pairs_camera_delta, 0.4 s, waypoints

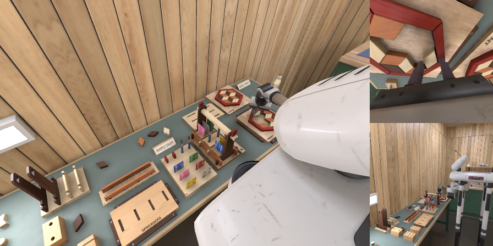R 448 -70 1094, 18 42 89, -91 -28 32, 39. Base. Camera 809, -4 -69 -72

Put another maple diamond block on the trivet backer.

position x=+1 y=+1 z=-4 rotation rx=+0.0 ry=-0.1 rz=+0.0 | base forward=+0 left=+0 turn_left=+0.0
